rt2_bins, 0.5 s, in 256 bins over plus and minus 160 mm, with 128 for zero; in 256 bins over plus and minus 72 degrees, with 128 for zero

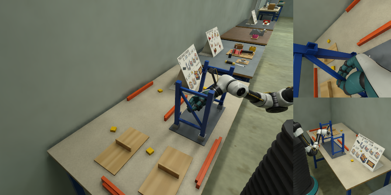R 489 -229 187, 49 84 -24, 62 -53 -58, 6, tips 14 37 124, 22 58 125, 6 58 125, -10 43 56, -22 41 51. Base. Camera 640 431 679, 9 -83 -56, -99 -11 0

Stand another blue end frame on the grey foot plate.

0 123 119 127 135 125 128 255 128 128 128 128 128 128 128 128 128 128 128 128 128 128 128 128 128 128
